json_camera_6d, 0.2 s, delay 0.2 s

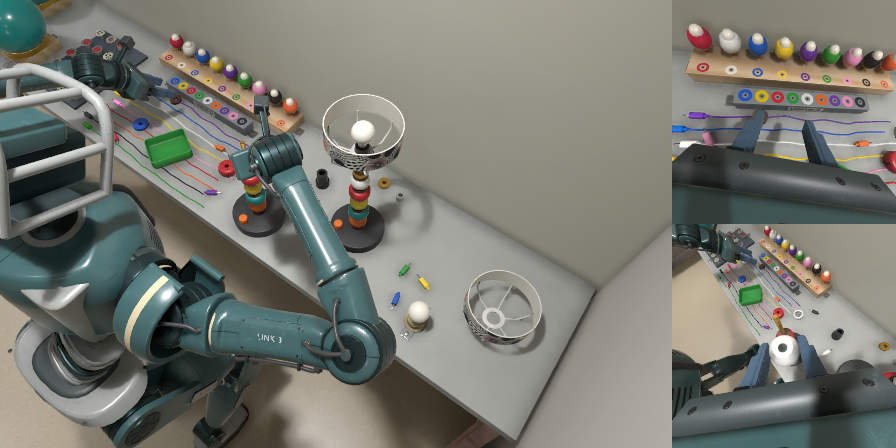R -151 -129 948, -30 -14 94, 90 -38 23, 38. L -449 -356 1314, 52 -4 85, 68 62 -39, 53. Base. Camera 1026, -1 -53 -85
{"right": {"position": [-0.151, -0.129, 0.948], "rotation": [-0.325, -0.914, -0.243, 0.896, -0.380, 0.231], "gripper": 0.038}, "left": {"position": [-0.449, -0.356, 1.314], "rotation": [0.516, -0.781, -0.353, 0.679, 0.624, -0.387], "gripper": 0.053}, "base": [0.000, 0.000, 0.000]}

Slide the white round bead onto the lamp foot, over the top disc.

{"right": {"position": [-0.162, -0.145, 0.943], "rotation": [-0.352, -0.895, -0.275, 0.870, -0.421, 0.256], "gripper": 0.032}, "left": {"position": [-0.472, -0.365, 1.357], "rotation": [0.445, -0.838, -0.316, 0.772, 0.538, -0.338], "gripper": 0.053}, "base": [0.000, 0.000, 0.000]}
